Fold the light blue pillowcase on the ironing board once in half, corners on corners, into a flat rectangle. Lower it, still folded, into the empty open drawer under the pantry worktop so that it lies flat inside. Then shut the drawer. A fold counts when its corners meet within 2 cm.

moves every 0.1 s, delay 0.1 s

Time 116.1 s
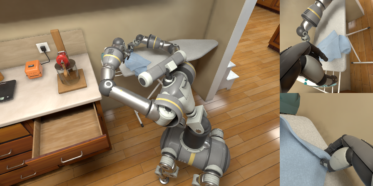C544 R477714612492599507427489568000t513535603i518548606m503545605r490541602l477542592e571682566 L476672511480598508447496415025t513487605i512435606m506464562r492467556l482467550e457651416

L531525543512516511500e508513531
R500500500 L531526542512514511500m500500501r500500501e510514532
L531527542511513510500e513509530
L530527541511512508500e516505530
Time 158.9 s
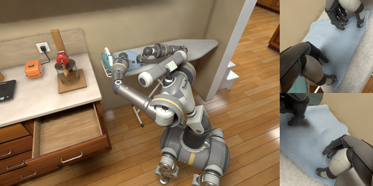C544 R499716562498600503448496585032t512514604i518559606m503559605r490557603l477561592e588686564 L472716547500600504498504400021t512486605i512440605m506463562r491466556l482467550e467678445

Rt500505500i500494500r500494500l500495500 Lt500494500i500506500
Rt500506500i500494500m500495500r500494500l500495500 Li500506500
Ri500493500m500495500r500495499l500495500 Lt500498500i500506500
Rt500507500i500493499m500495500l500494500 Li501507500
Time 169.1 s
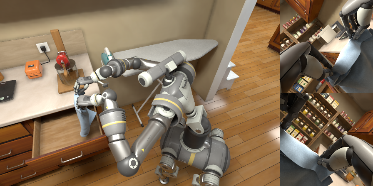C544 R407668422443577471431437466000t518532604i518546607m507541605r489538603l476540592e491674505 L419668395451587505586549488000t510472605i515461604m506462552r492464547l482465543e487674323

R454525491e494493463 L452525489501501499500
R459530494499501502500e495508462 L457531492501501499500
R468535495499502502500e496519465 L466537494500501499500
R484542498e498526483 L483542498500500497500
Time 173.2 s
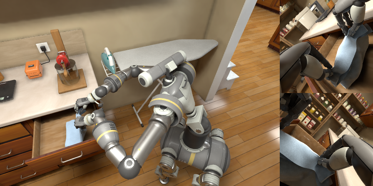C544 R398710422454586480420450467000t518532605i518546607m507541605r489538603l476540592e490688499 L409710395472596505594528482000t510472605i515461604m506462552r492464547l482465543e488680322

R474473488496498510500e496490476 L474473488502497509500
R476473490496499509500e497484476 L476472490501498509500
R480470492497499507500e498480478 L481469492501499508500
R485470493498499505500e499482480 L486470493501499506500
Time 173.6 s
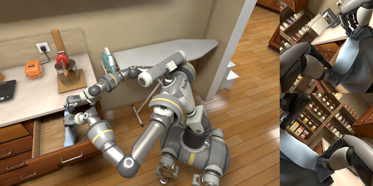C544 R387698417443578474429437468000t518532605i519547607m507541605r489538603l476540592e488682488 L397697390459591506590541486000t509472605i515461604m506462552r492464547l482465543e487679323

R489474496498500503500e500485484 L489474495501499505500
R493478498499501502500e501487488 L493478497501500504500
R496487498 L497487499
R498496500500500501500
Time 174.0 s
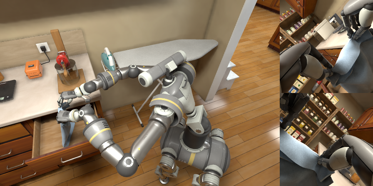C544 R382687415439575473432434469000t518533605i519547607m507542605r489538603l476540592e488675481 L393686388453588507587547487000t509472605i515461604m506462552r492464547l482465543e485678324

hold
hold
hold
hold
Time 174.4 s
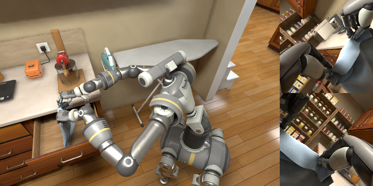C544 R382686415439574473432433469000t518533604i519547607m507542605r489538603l476540592e488674480 L393686388453588507587547487000t509472605i515461604m506462552r492464547l482465543e485678324

hold
hold
Li507529480
hold
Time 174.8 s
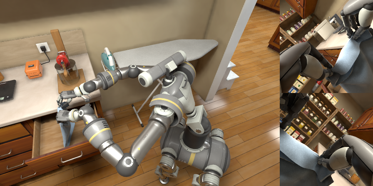C544 R382687415439574473432433469000t518533605i519547607m507542605r489538603l476540592e488674480 L393686388453588507587547487000t509472605i515461604m506462552r492464547l482465543e485678324

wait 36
R501491500 L500491500
R501482500500500499500 L501482500499500499500
R502478500 L502478500499500498500
R502480500500500499500 L501481501
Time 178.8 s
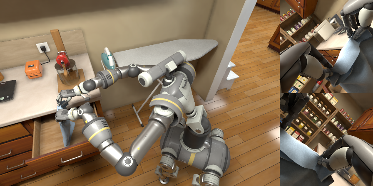C544 R382683415440575472432434469000t518533605i519547607m507542605r489538603l476540592e488672480 L393682388454588507587547487000t509472605i515461604m506462552r492464547l482465543e484677325

R500488500 L500489501
hold
hold
hold
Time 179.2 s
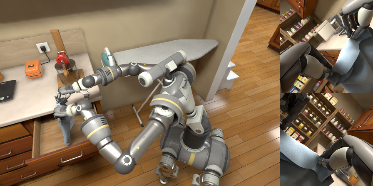C544 R383677415440575472431434469000t518533605i519547607m507542605r489538603l476540592e488668479 L393677388455589506588545487000t509472605i515461604m506462552r492464547l482465543e483677326

hold
hold
hold
hold
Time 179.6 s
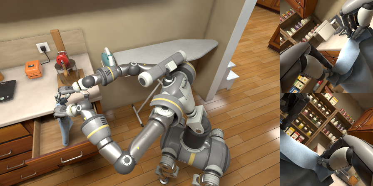C544 R383677415440575472431434469000t518533605i519547607m507542605r489538603l476540592e488668479 L393677388455589506588546487000t509472605i515461604m506462552r492464547l482465543e483677326

hold
hold
hold
hold
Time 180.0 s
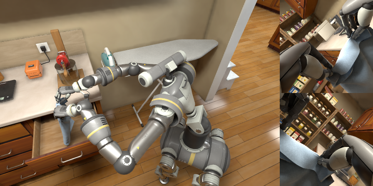C544 R383677415440575472431434469000t518533605i519547607m507542605r489538603l476540592e488668479 L393677388455589506588546487000t509472605i515461604m506462552r492464547l482465543e483677326

hold
hold
hold
hold
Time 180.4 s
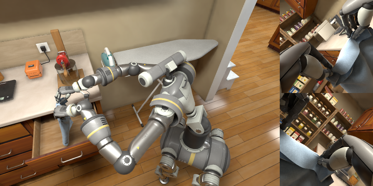C544 R383677415440575472431434469000t518532605i519547607m507542605r489538603l476540592e488668479 L393677388455589506588546487000t509472605i515461604m506462552r492464547l482465543e483677326

hold
hold
hold
hold
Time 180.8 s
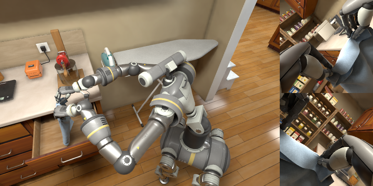C544 R383677415440575472431434469000t518532605i519547607m507542605r489538603l476540592e488668479 L393677388455589506588546487000t509472605i515461604m506462552r492464547l482465543e483677326

hold
hold
hold
hold
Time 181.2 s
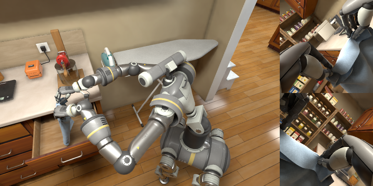C544 R383677415440575472431434469000t518532605i519547607m507542605r489538603l476540592e488668479 L393677388455589506588546487000t509472605i515461604m506462552r492464547l482465543e483677326

hold
hold
hold
hold
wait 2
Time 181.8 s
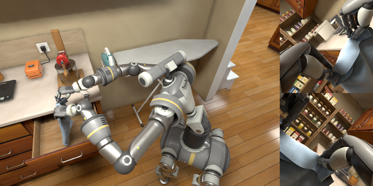C544 R383677415440575472431434469000t518532605i519547607m507542605r489538603l476540592e488668479 L393677388455589506588546487000t509472605i515461604m506462552r492464547l482465543e483677326

hold
hold
hold
R506508503 L506508502500500499500
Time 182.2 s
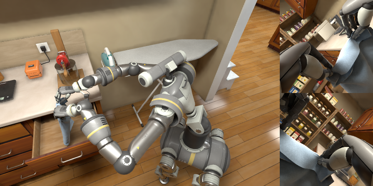C544 R383677415440575472431434469000t518532605i519547607m507542605r489538603l476540592e488668479 L393677388455589506588546487000t509472605i515461604m506462552r492464547l482465543e483677326

R513517506501500499500 L513517505
R519523510501500498500e500510533 L519523508500499498500
R524525510501500497500 L524527510500499497500
R528527511502500496500 L527527511499500495500
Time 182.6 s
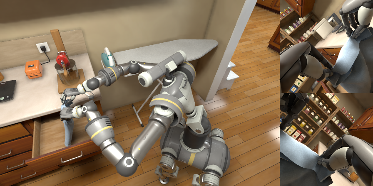C544 R389685418442577474430436468000t518532605i519547607m507542605r489538603l476540592e488672489 L400685391457590506589543487000t509472605i515461604m506462552r492464547l482465543e485677324

R528527511502500494500 L528527512499501494500i507529480
R528527511503501492500 L527527511499501493500
R528526510504501491500e505502521 L527526511499502492500
R527526510504501491500e505499518 L527526511499502491500
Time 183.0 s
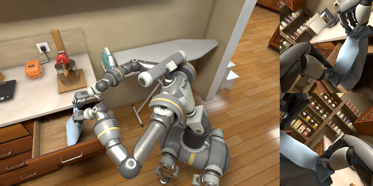C544 R402697423449583477424444466000t518532605i518546607m507541605r489538603l476540592e490677502 L412697396466594505593535486000t509472605i515461604m506462552r492464547l482465543e488678322

R526526511504502490500 L527526511499502491500
R526525511504502490500 L526525511499502492500
R526524510504501491500 L526524511498502493500
R524523509504501492500 L525522511498502493500t507464482
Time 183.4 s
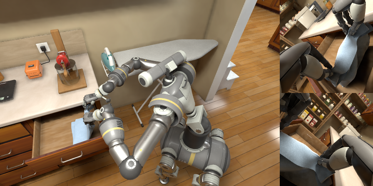C544 R414709428461591483416458466000t518532605i518546607m507541605r489538603l476540592e493678510 L425709401478597504596523482000t510473605i515461604m506462552r492464547l482465543e489679321

R523521509503501493500e504501512 L523522510499502494500
R522519509503501493500 L522520509499502494500
R521518508503500494500 L521518508499502494500
R518516507502500495500 L518516508499502495500
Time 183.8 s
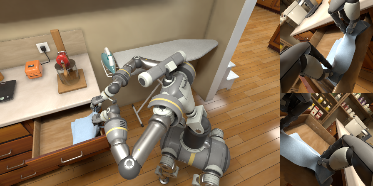C544 R425718432470595489412468465000t518532605i518546607m507541605r489538603l476540592e494679516 L435718405487599503597513479000t510473605i515461604m506462552r492464547l482465543e488680322

R515514506502500495500 L515514507499502496500
R509509504 L509508504
hold
R500499500500500499500
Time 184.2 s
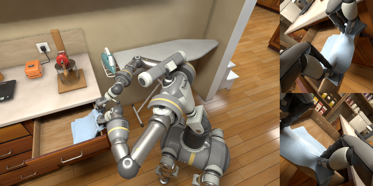C544 R430723434475596491410474464000t518532605i518546607m507541605r489538603l476540592e496681519 L441723407492600502597509477000t510473605i515461604m506462552r492464547l482465543e487681323

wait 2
L500500500
Lt506468486i505525484
Lt512466485i503513493m500502505
Lt524460481i500486503m499500527r500504512l501502504
Lt533455475i501455501m497470551r498491542l501501524
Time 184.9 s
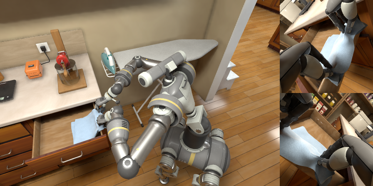C544 R430723434476597490410474464000t518532605i518546607m507541605r489538603l476540592e496681519 L441723407492600502597509477000t510472605i515461604m506462553r492464547l482465543e487681323

Lt537451467i505432486m498422539r494451553l493478543
Lt519464465i507440476m499413511r492413525l484440532
Lt506479476i507461478m501438488r495423499l483431507
Lt501488485
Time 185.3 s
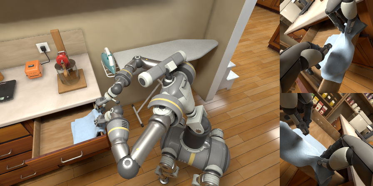C544 R430723434476597491410474464000t518532605i518546607m507541605r489538603l476540592e496681519 L441723407492600502597509477018t549421571i519391592m503388599r485406600l472432588e487681323

Lt498495495i502495494m500491492
Lt498499500i501498497m500495494r500494494l500494494
Lt498500501i500500499m500496495
Lt501500500i501497496
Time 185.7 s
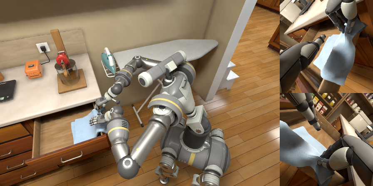C544 R430723434476597490410474464000t518532605i518546607m507541605r489538603l476540592e496681519 L441723407492600502597509477022t548413562i522382585m504374589r485382585l466398573e487681323

hold
Lt500500499
L499493499
L496485497t497499500i500501500
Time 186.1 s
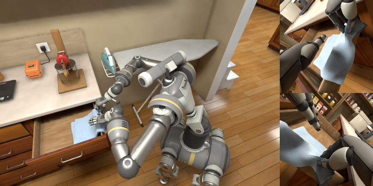C544 R430723434476597490410474464000t518532605i518546607m507541605r489538603l476540592e496681519 L441723407492600502597509477024t548413562i523382584m504372586r485379582l466397571e487681323

L490481493500501500500t498499500i500498497
L484483491500502499500t498499501i500501500
L475493492498508496500i500496495
L467504493497516494500t502501500
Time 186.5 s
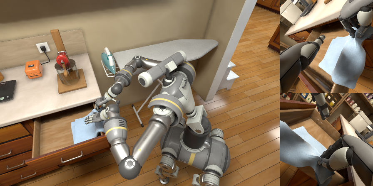C544 R430723434476597491410474464000t518532605i518546607m507541605r489538603l476540592e496681519 L435716404493600502596507474022t546412562i522384586m504372586r485379582l466397571e488680322

L465510495497519492500t501500500
L467511498496520492500
L469512502495521493500
L470514505495521493500t501500500i500501500
